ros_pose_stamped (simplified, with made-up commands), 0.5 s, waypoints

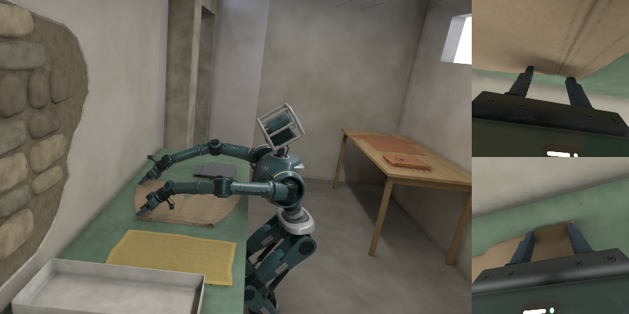R 756 -352 18, 70 -15 -70, -22 -98 -1, 59. L 729 42 18, 70 -15 -70, 21 98 1, 59. Base. Camera 589 1654 866, -18 -93 -31, -98 16 10
right_pose: {position: {x: 0.7563, y: -0.3523, z: 0.0178}, orientation: {x: 0.917, y: -0.102, z: 0.384, w: 0.039}}
right_gripper: {position: 0.0586}
left_pose: {position: {x: 0.7288, y: 0.0420, z: 0.0181}, orientation: {x: 0.101, y: 0.916, z: -0.037, w: 0.387}}
left_gripper: {position: 0.0592}
base: {forward: 0.0000, left: 0.0000, turn_left: 0.000}

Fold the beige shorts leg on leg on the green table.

right_pose: {position: {x: 0.7562, y: -0.3523, z: 0.0120}, orientation: {x: 0.917, y: -0.103, z: 0.384, w: 0.038}}
right_gripper: {position: 0.0546}
left_pose: {position: {x: 0.7289, y: 0.0420, z: 0.0121}, orientation: {x: 0.101, y: 0.917, z: -0.039, w: 0.383}}
left_gripper: {position: 0.0542}
